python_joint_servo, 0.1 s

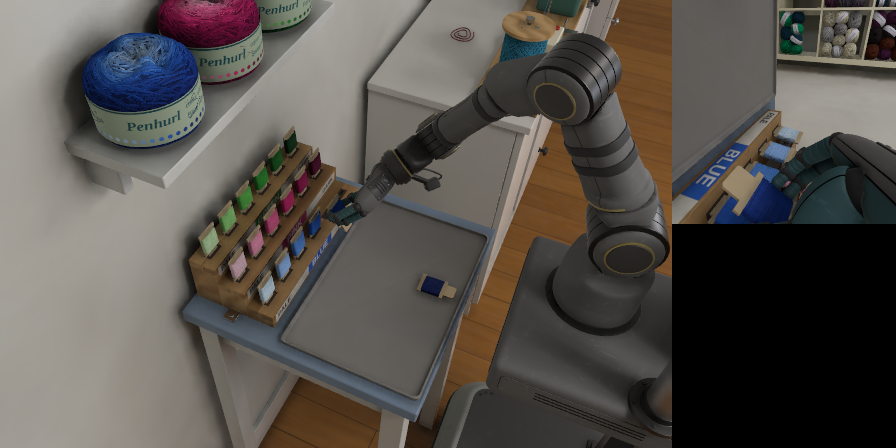R joints -12 24 -32 125 -81 -59 -17, 504 9 102, 73 0 -68, 2 100 2, 30, tips 13 18 105, 18 61 105, 3 61 106. Torso joints 541. Base. Camera 184 726 922, 28 -61 -74, -91 -42 0
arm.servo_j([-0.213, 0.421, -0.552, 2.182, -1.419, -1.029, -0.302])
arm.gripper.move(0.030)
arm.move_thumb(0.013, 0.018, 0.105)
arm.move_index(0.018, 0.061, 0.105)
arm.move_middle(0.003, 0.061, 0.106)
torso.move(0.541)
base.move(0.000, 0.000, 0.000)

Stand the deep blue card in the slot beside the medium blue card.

arm.servo_j([-0.093, 0.564, -0.529, 2.130, -1.258, -1.209, -0.598])
arm.gripper.move(0.015)
arm.move_thumb(0.013, 0.026, 0.103)
arm.move_index(0.018, 0.055, 0.104)
arm.move_middle(0.003, 0.059, 0.105)
